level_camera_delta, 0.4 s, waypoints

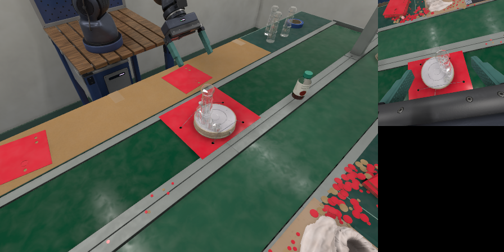R 19 345 616, 45 70 -55, -77 0 -63, 110. Camera 1388, 0 74 68, 100 0 0

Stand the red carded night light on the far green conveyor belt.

done
